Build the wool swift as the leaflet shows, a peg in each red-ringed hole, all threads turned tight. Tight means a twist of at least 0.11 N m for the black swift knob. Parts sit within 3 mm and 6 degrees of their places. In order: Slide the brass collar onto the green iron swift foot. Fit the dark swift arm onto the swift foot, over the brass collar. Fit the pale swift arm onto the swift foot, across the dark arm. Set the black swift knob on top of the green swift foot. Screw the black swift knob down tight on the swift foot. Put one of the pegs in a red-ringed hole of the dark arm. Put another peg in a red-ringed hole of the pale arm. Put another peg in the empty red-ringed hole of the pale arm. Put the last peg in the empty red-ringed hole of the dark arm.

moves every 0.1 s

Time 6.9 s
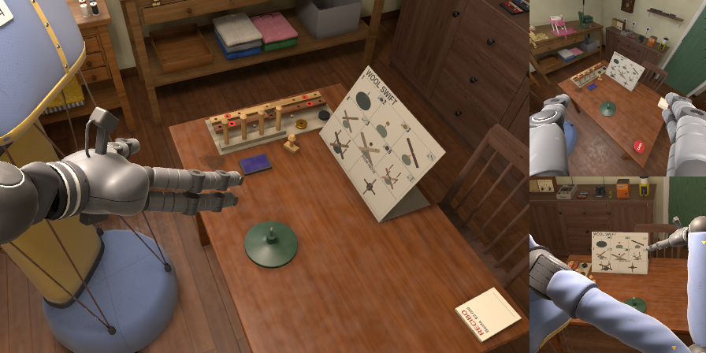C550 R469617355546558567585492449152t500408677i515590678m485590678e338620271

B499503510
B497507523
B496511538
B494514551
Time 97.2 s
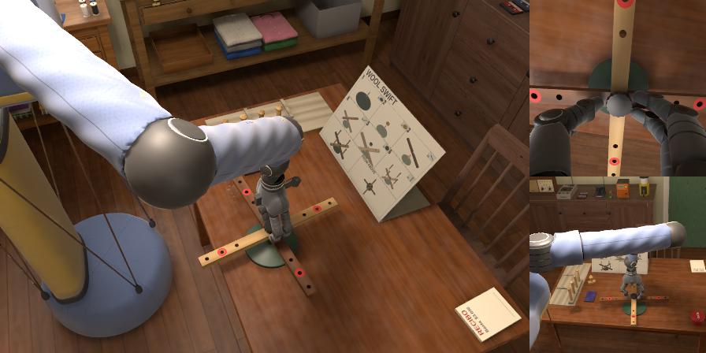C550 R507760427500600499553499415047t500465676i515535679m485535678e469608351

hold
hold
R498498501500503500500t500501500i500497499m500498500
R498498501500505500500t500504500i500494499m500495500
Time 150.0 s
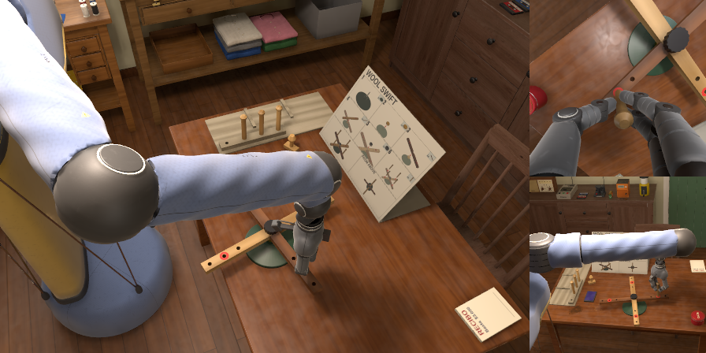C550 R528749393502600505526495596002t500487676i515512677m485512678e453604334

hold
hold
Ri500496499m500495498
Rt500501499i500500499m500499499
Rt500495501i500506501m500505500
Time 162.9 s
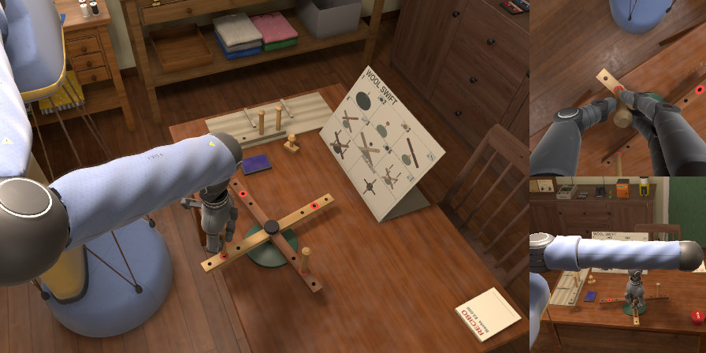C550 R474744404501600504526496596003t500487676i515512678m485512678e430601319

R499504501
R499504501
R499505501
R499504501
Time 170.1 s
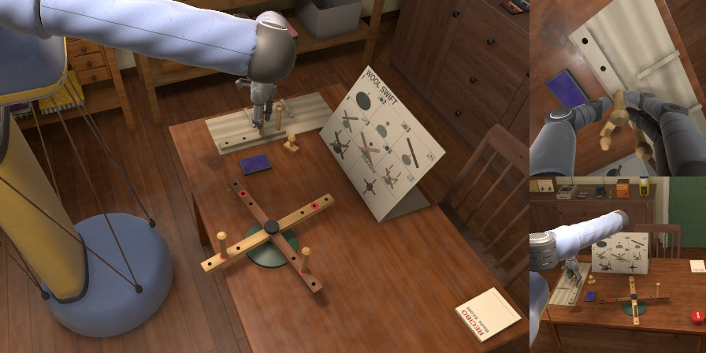C550 R500762536500600500525501597021t500477676i515521678m485521678e501629441

hold
hold
Rt500506500i500495500m500495500
R499498501
Rt500506499i500495500m500495500
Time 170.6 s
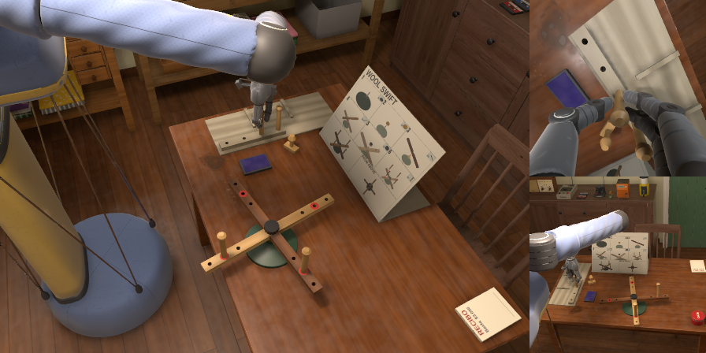C550 R500762536500600500525500597013t500482677i515517678m485517678e501629441

Rt500506500i500495500m500495500
Rt500505500i500495500m500495500
Rt500505500i500495500m500495500
Rt500501500i500499500m500499500
Rt500504498i500498499m500498499
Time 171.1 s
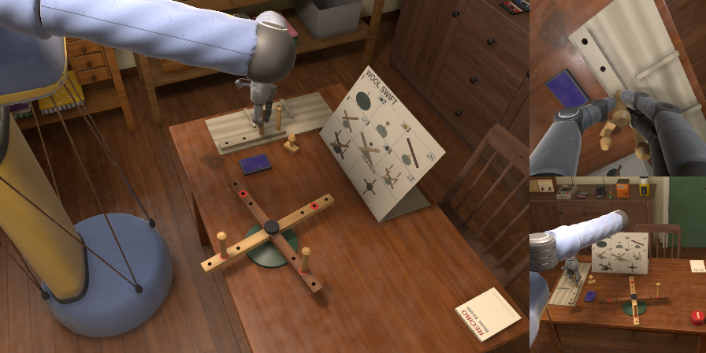C550 R500762536500600500525500597005t500486677i515514679m485514679e501629441

Rt500507497i500496498m500496498
Rt500508496i500494497m500495497
hold
R499498500t500508497i500494498m500494498
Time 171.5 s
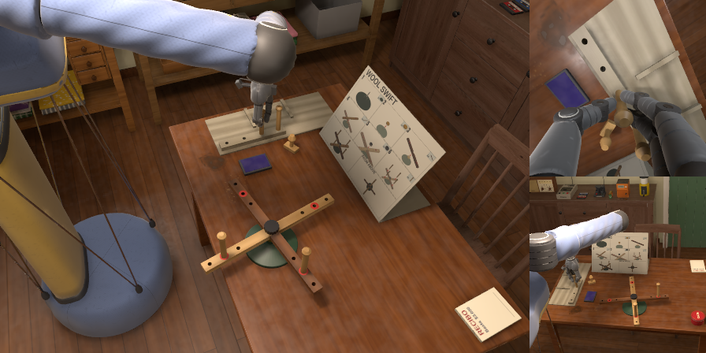C550 R500762536500600500525500597003t500487676i515513678m485513677e501629441

hold
hold
R499498501
R499497501
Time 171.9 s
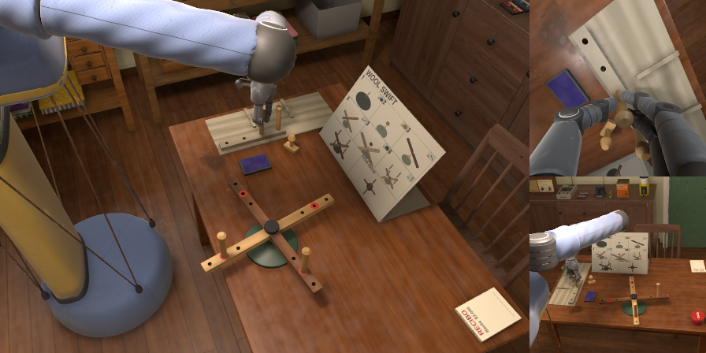C550 R500762536500600500525500597003t500488676i515513678m485513678e501628441

hold
hold
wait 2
R498492500
R499484500
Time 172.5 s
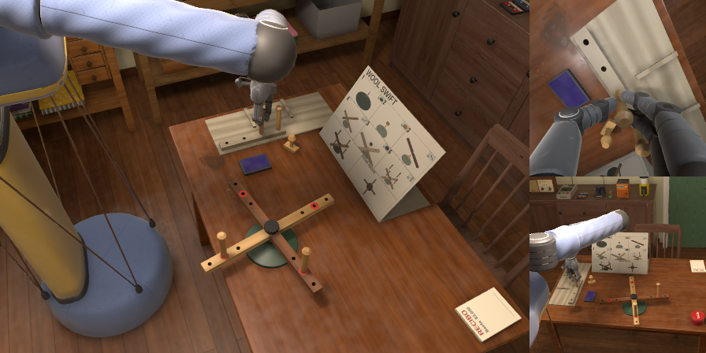C550 R500760536500600500525500597003t500488676i515513678m485513678e501628440

R500475499501500499500
R501471496501500498500
R504467485504500493500e502480469
R508466474507500489500e499479450
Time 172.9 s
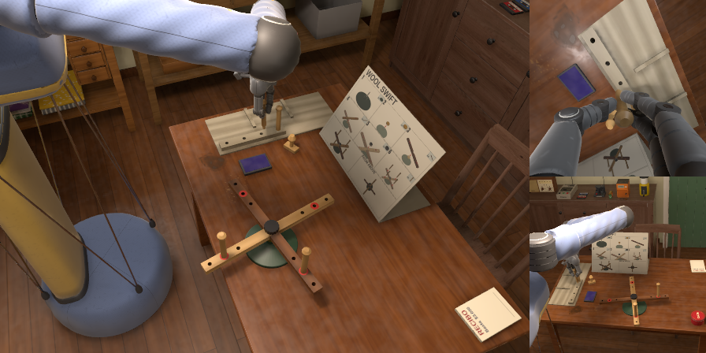C550 R502748532507600504525494597003t500488676i515513678m485513678e502621433

R512470465508500486500e495483438
R513478461508500484500e490491435
R515484458508500483500e485494435
R517488456507500483500e481496433
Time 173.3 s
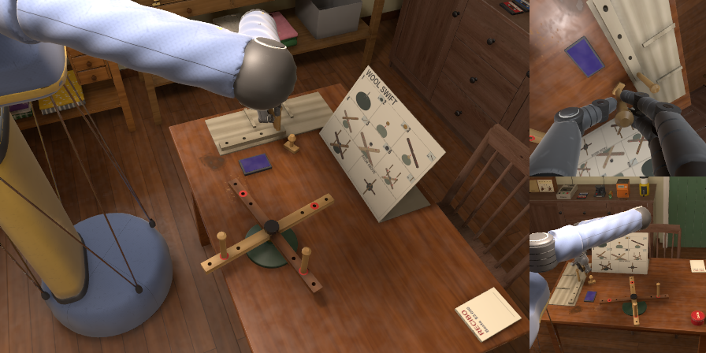C550 R509739515529594516522477595003t500488676i515513678m485513678e498615407

R518490454504501484500e479499438
R518493451502501486500e476500440
R520494451500501490500e477495445
R520496451498501494500e478494452
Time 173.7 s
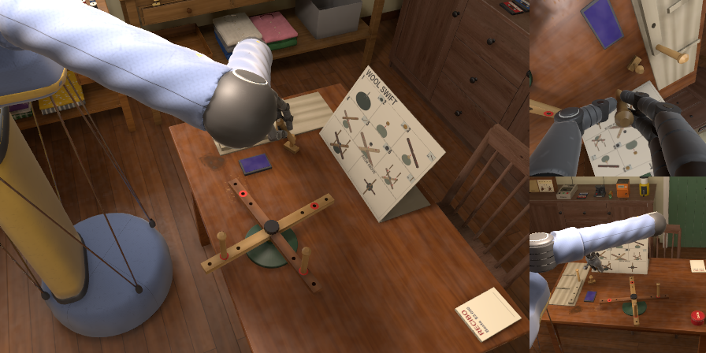C550 R518736495545587517519472594003t500488676i515513678m485513678e490614383

R521497452497500498500e479490459
R521499452496500502500
R522499452494501507500
R521501452494501512500e489488481
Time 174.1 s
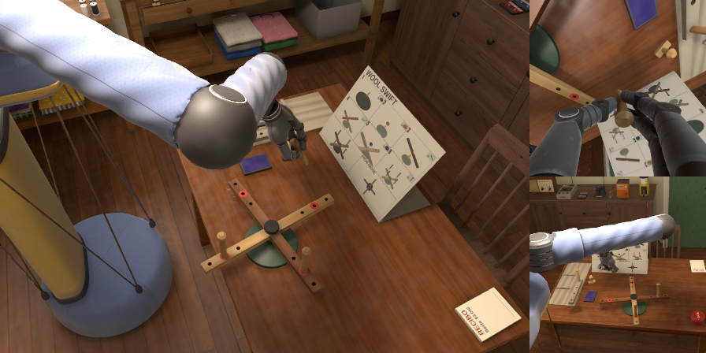C550 R527737474540591511521479596003t500488676i515513678m485513678e482609368

R522501454495501515500e493485487
R521502456495501517500
R520503460496500518500
R517505463497500518500
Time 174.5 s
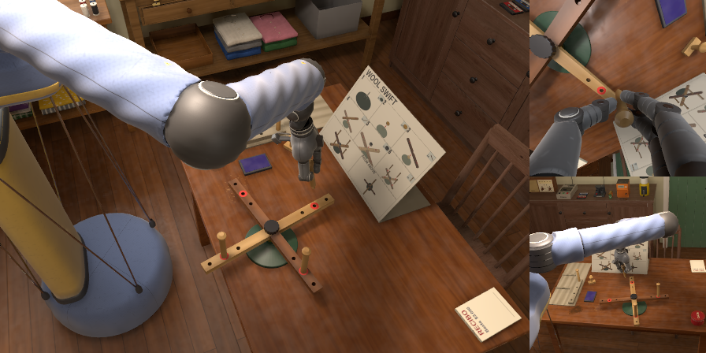C550 R535739456517598506524490596003t500488676i515513678m485513678e480604364

R514504471498500515500
R510504479499500511500
R505504487499500507500e506500509
R502503493499500504500
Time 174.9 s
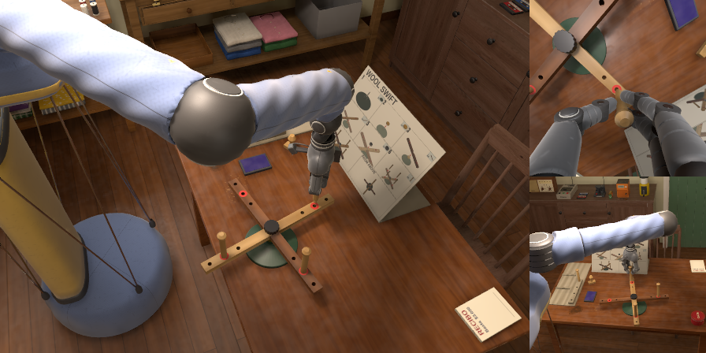C550 R539742447502600505525495597003t500488676i515513678m485513678e481604366

R501501498499500502500
R500501499
hold
hold
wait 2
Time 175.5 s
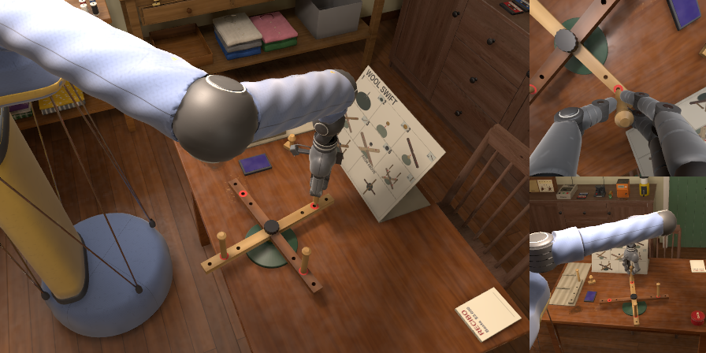C550 R540742446501600504525496597003t500488676i515513678m485513678e482604367

hold
R498499501501500500500
R498502500
R497504499501500499500
R497504499501500499500
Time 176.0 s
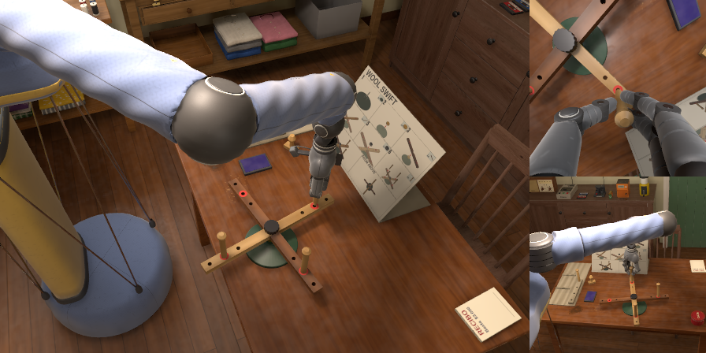C550 R539744446501600505525495597003t500488676i515513678m485513678e482605367

R497504500
R498504501501500500500
R499504502
R499504501
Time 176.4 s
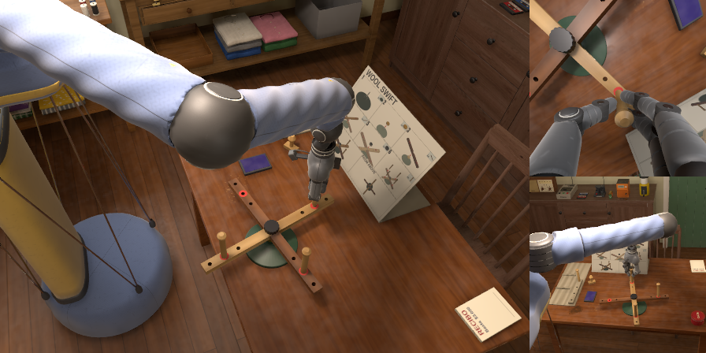C550 R539746446501600506526494596003t500488676i515513678m485513678e481606366

R499504501
R499503500
R499501500
R498500500
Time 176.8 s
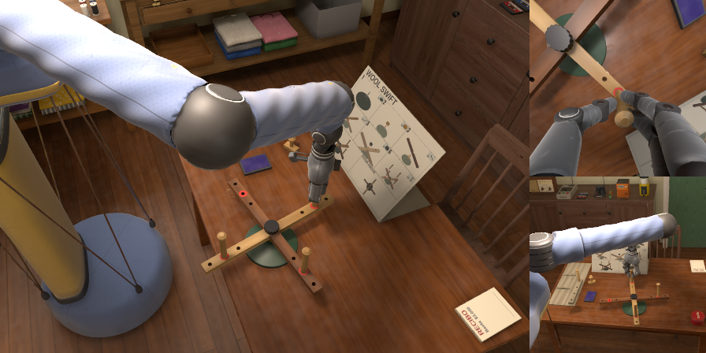C550 R539748446501600506525493596003t500488676i515513678m485513678e481607367

hold
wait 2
Rt500506497m500495498
Rt500502499i500498499m500499499
R499498501t500494500i500504500m500504500
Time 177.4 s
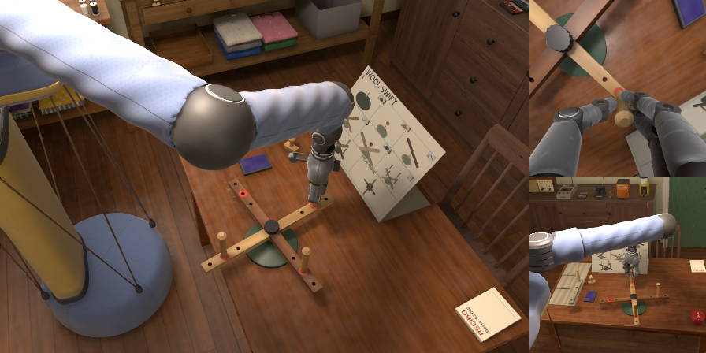C550 R539748446501600506526493596004t500487676i515513678m485513678e481608367

Rt500491500i500507500m500507500
Rt500491500i500508500m500507500
hold
Ri500502500
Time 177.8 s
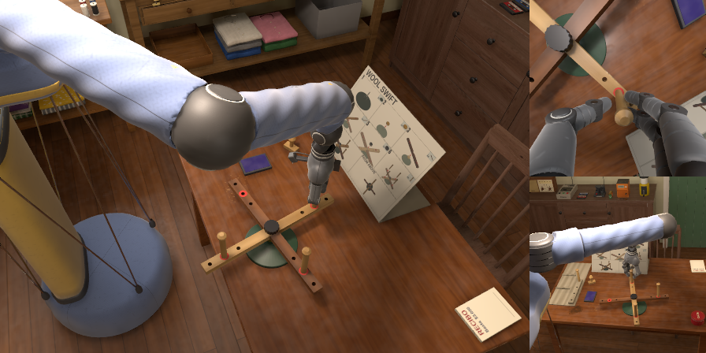C550 R539748446501600506526493596019t500478676i515520678m485520678e481608367

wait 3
Rt500501500
hold
hold
R499489500t500493500i500507500m500507500
R499479500t500489500i500511500m500511500
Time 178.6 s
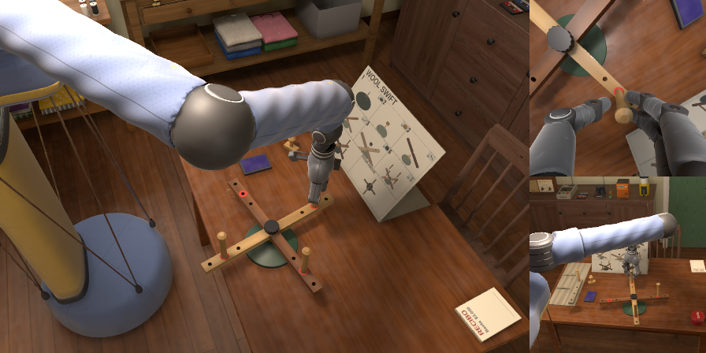C550 R539746446501600506526493596026t500475676i515524678m485524678e481607366

R499467501
R498460502e498483495
R498454504500500499500i500502500e497480493
R497452508500500497500e495480492
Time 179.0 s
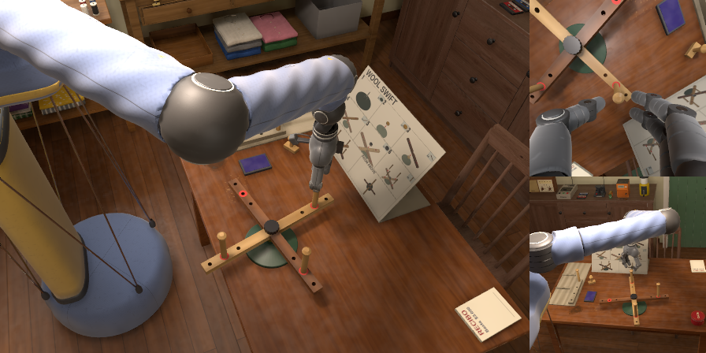C550 R539730447503600507525493596041t500467676i515531678m485532678e479600363

R493457519499500492500e495485492
R490463531500500486500e497487496
R486478540501500483500
R486485545503500482500
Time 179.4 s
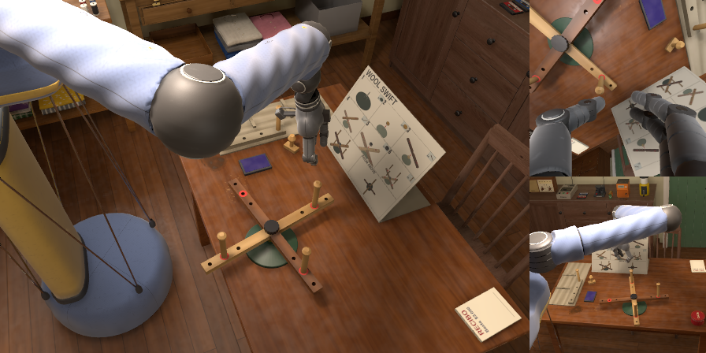C550 R536716460523597508523487596041t500467676i515531678m485532678e478594360

R484497548504500483500
R484502551505500483500e510512515
R484506552505500486500
R484509552505500490500
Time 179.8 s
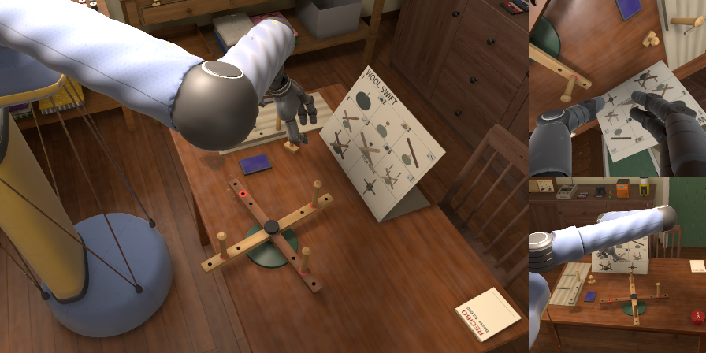C550 R530717481543589514520476595041t500467676i515531678m485532678e483599368

R485511553505499494500e517518529
R484514552505499498500e517516534
R485515552503499503500e520514538
R486516551502499506500e519513543
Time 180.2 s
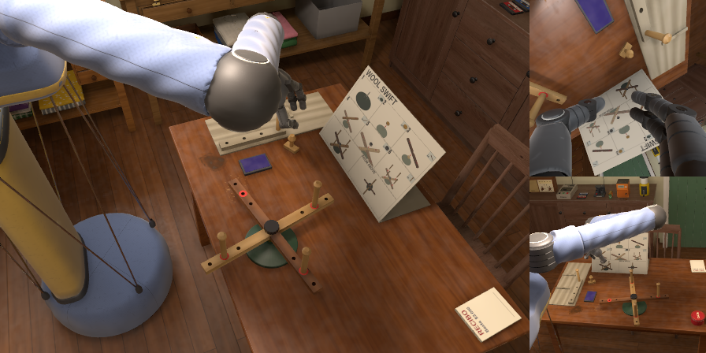C550 R525724503543588519519471594041t500467676i515531678m485532678e491605384

R487516551500499510500e519511551
R487518550497500513500e520510557
R488519550495500515500e519509562
R489519548494500516500e516508564
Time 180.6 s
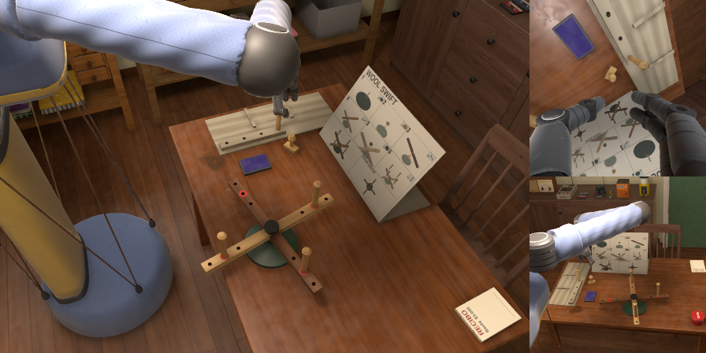C550 R519733523526596514523479595041t500467676i515531678m485532678e500609408

R489519544493500517500
R490518539492500516500
R492515532492500513500
R494513525494500510500
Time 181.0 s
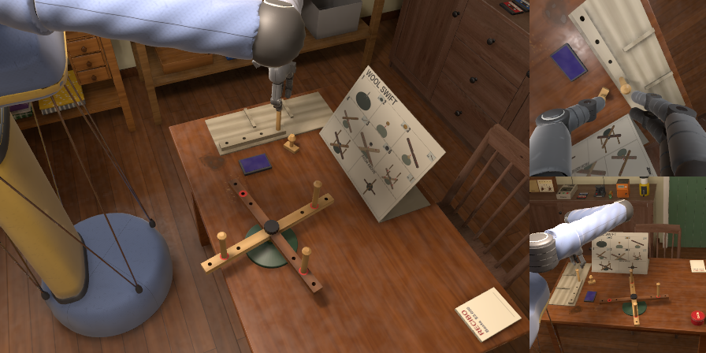C550 R516741538505600503526496596041t500467676i515531678m485532678e503614435

R496510515496500506500
R497506508498500503500
R498503504499500501500
hold
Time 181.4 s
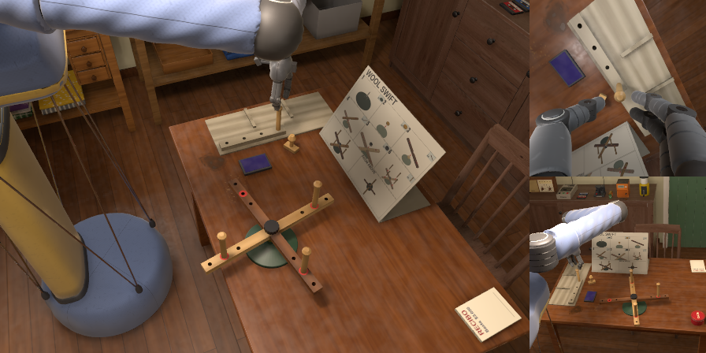C550 R515744541500600500526500596041t500467676i515531678m485532678e503616443

R499500501
hold
hold
R498499500
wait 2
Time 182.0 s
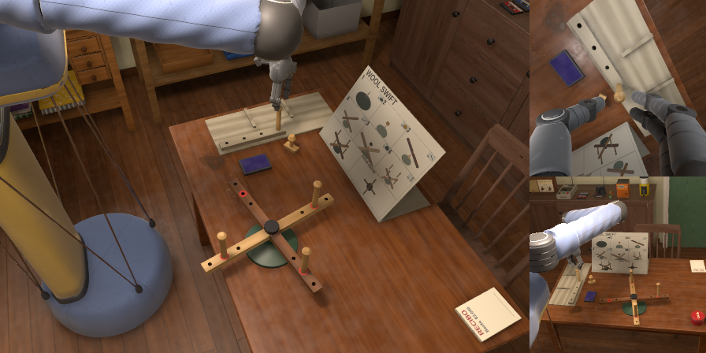C550 R515744542500600500526500597041t500467676i515531678m485532678e503617443

hold
hold
R499508501t500507500i500492500m500492500
R498517501t500501500i500499500m500499500e498510506
R498524501t500504499i500497499m500497499e497514508
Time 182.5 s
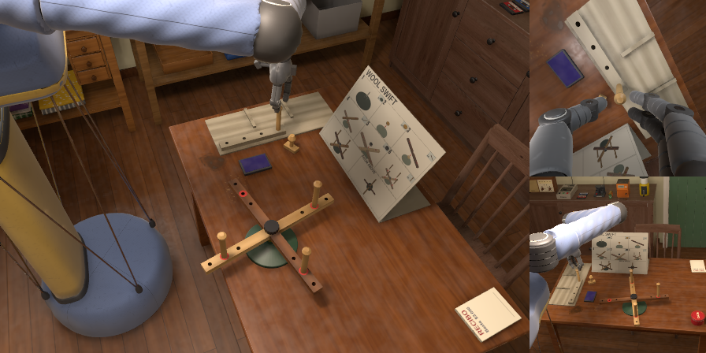C550 R515748541500600500526500596034t500471676i515527678m485528678e503619444

R499524502t500504500i500495500m500496500e497515508
R498525500t500504500i500496500m500496500
R499522500t500503501i500496501
R499516500t500503500i500497500m500496500
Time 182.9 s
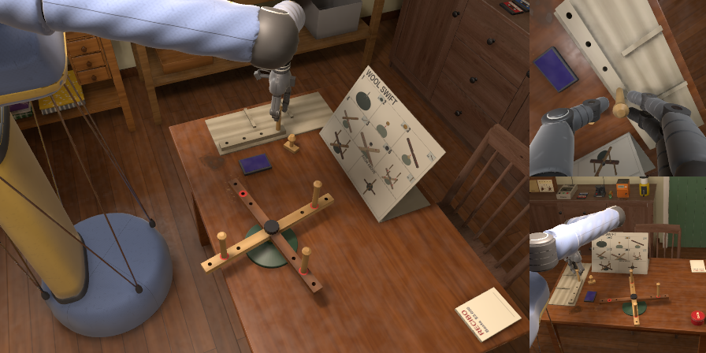C550 R515758542500600500526500596028t500474676i515524678m485525678e502625447

R499509500t500502500i500498500m500499500
R498505500t500502500i500498500m500498500
Ri500498500
R499500501t500504499i500496499m500497500
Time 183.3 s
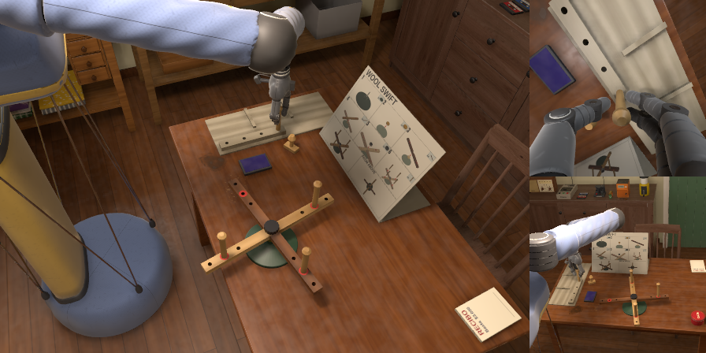C550 R515762542500600500526500596023t500477676i515522678m485523678e501627447

Rt500501500i500499500m500500501
Ri500501500m500499500
Rt500498501
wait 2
Rt500505500i500495500m500496500
R498498501
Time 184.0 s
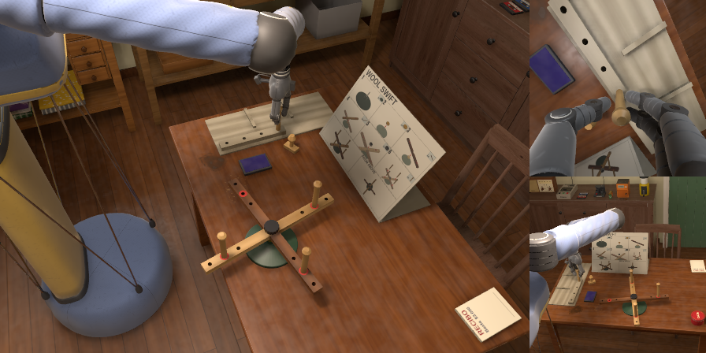C550 R515762542500600500526500596021t500478677i515521678m485521678e501627447

Rt500505500m500496500
Rt500505500i500495500m500496500
Rt500505500i500495500m500496500
Rt500505500i500495500m500496500
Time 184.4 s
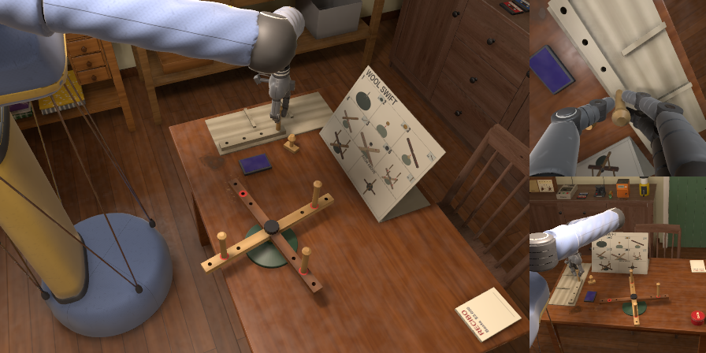C550 R515762542500600500526500596008t500485677i515515678m485516678e501627447

Rt500502500i500495500m500496500
Rt500499500i500495500m500501500
Ri500494500
Rt500503499i500499499m500498500
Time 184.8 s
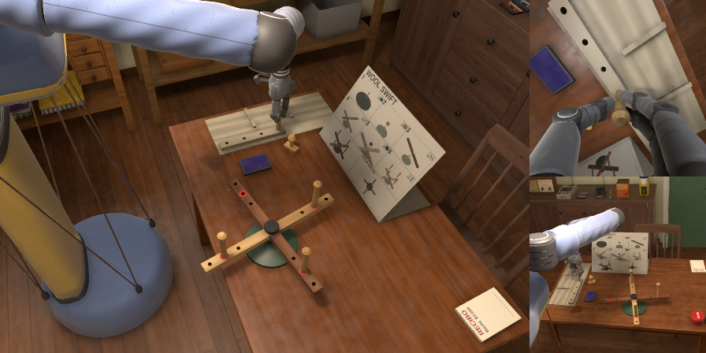C550 R515762542500600500526500596006t500484677i515510679m485516678e501627447

Rt500507498i500499499m500495499
Rt500509497m500494498
R499498501i500497499m500494498
Rt500506498m500493498
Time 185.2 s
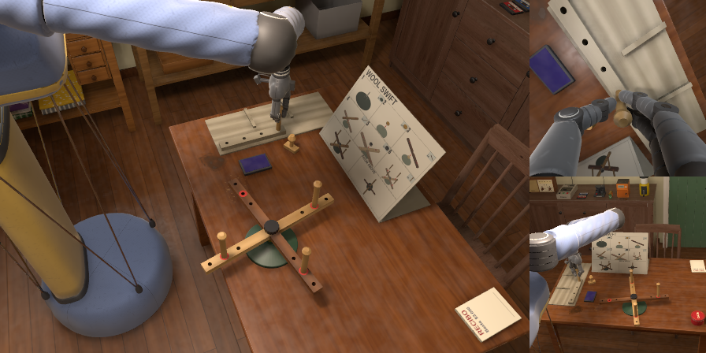C550 R515762542500600500526500596003t500487677i515511678m485515678e501627447

Rt500505498i500496498
R499498501
hold
hold
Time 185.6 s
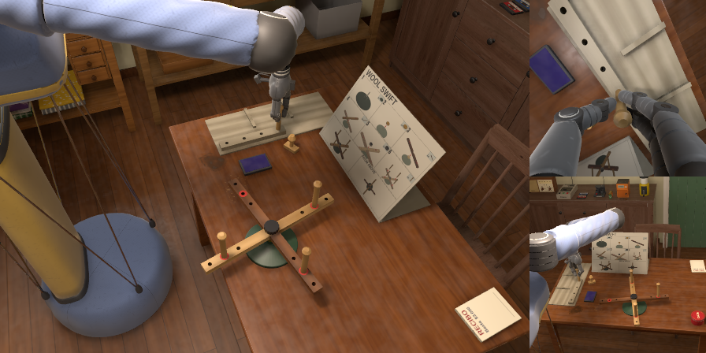C550 R515761542500600500526500596002t500487677i515510678m485515679e501627447

R498498500
R498497500
hold
R499498501
Ri500498499
hold
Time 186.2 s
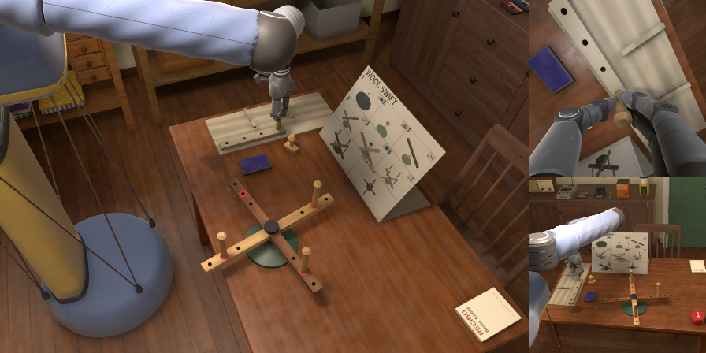C550 R515761542500600500526500596003t500487677i515510678m485515679e501626447

hold
R499492500
R499484500
R498476498500500499500
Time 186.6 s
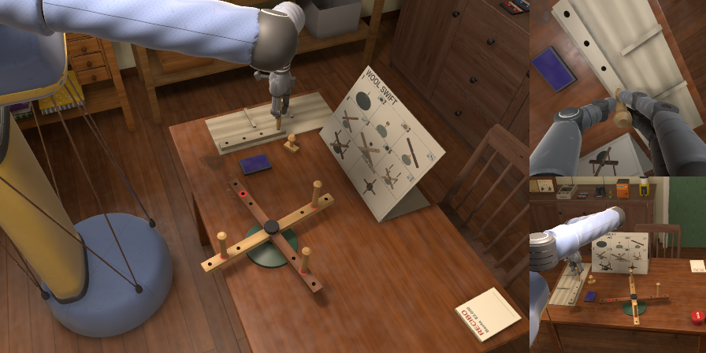C550 R515757542500600501526499596003t500487677i515510678m485515679e502625446

R495473493501500497500e503485484
R492471482505500492500e503481462
R488473471508499487500
R484478461509500485500m500493497
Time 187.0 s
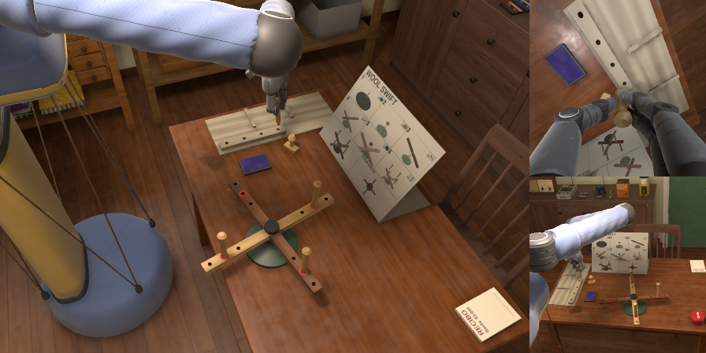C550 R512746533514599509525488596003t500487677i515510678m485515679e502618431

R483482459509500484500
R482487456508500484500t500506497m500492496
R481490453507500485500t500507497i500497499e481502432
R480492450505500487500t500508497m500491497e478501436
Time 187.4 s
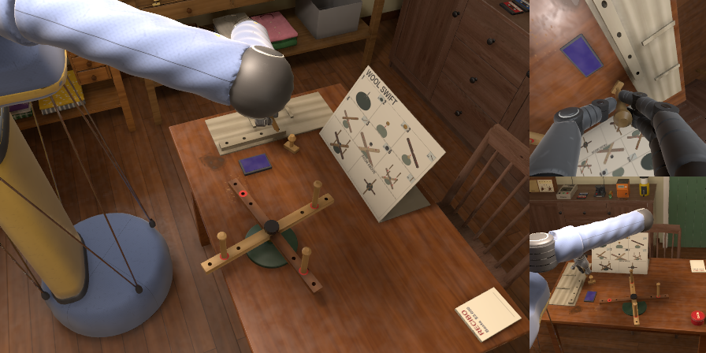C550 R505741514535591519521472594002t500487676i515510678m485514678e497617403

R480492449502500490500e477501439
R480494448499500494500t500507497m500492497e478498444
R481495449498500499500m500491496e477493451
R482497449496501504500e479489458
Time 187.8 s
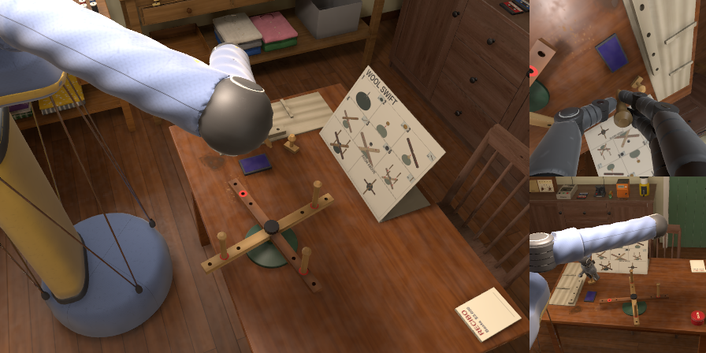C550 R497738492541589519519471594002t500487676i515510678m485514678e488615381

R483498450494501508500m500492497e482486464
R483498452493500513500m500491497
R484499453493500516500
R486500457493500518500
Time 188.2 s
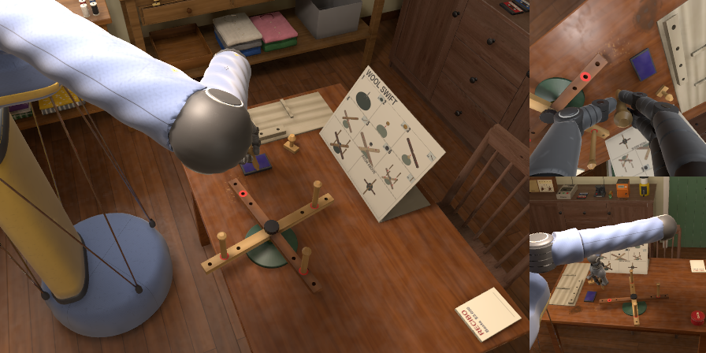C550 R491738474527595512523482596002t500487676i515510678m485514678e481609366

R488502461494500518500
R491503470496501516500e490492486
R493504477497501513500e493494489
R496504486498500508500e496497494
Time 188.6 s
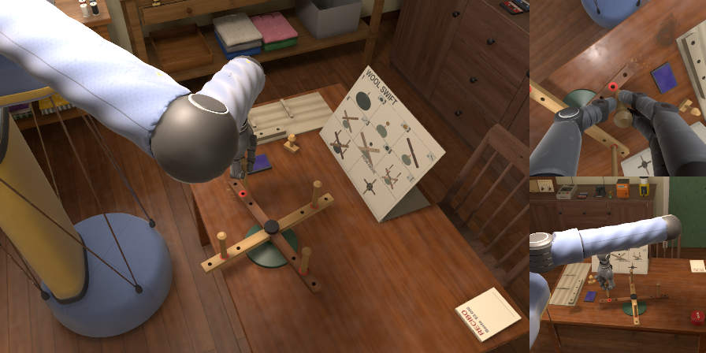C550 R486741459504600506526493596002t500487676i515510678m485514678e476606359

R497503492499500505500t500506498i500498500m500492497
R498501497t500505498i500499500m500493497
R498501499499500501500
hold
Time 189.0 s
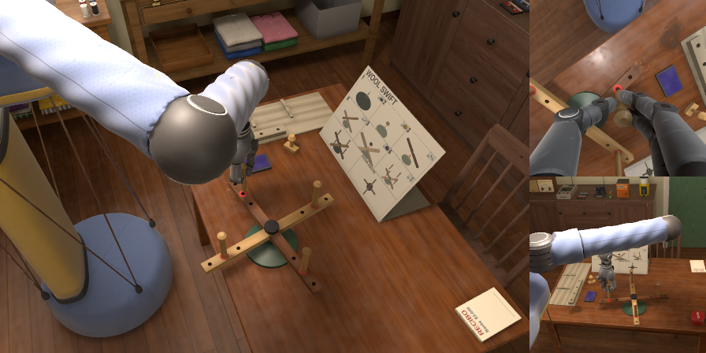C550 R486742457501600505526495596002t500487677i515510678m485514678e476606359

hold
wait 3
R499500501
R498502501
R498504501500500501500
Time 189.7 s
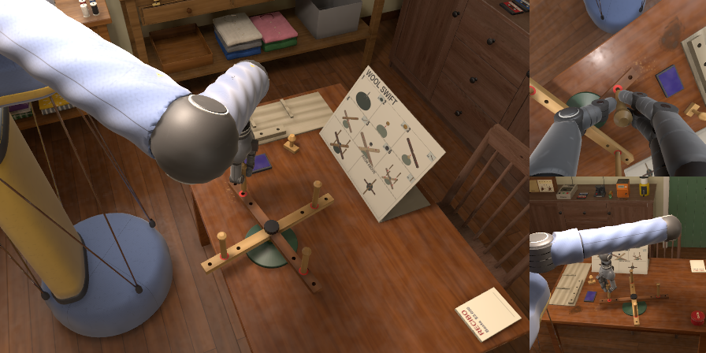C550 R486743457501600505526495596002t500487677i515510678m485514678e476606359

R498504501
R498504501
R498504500499500500500
R498505500
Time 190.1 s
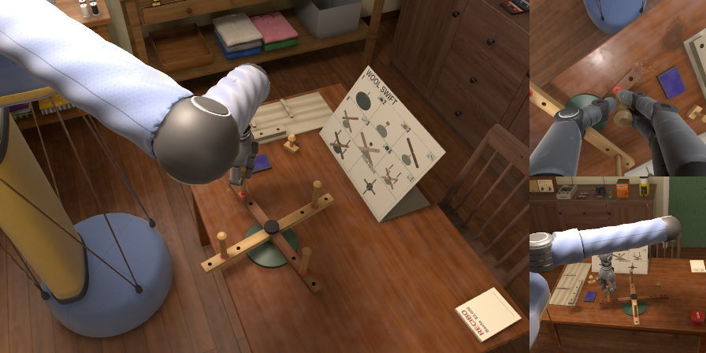C550 R486745457500600505526496596002t500487677i515510678m485514678e477607360

R498505500
R499505500
R499504501
R499502501
